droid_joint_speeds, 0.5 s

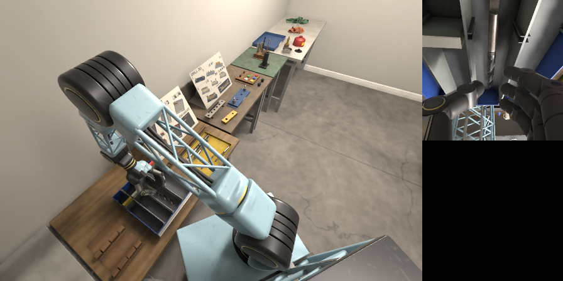R joints -41 49 -3 106 -1 54 92, 469 303 92, -34 -35 -87, 62 -78 6, 26, tips 0 -26 176, 30 26 178, 0 24 178, -30 24 178. Torso joints 596. Camera 12 177 942, 59 -23 -78, -36 -93 0

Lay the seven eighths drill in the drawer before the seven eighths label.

[0.27, -0.10, 0.07, 0.08, -0.19, -0.04, -0.62, 0.82, 0.000, 0.000, 0.000, 0.000, -0.005, 0.000, 0.000, 0.000, 0.000, 0.000, 0.000, 0.000, 0.000]
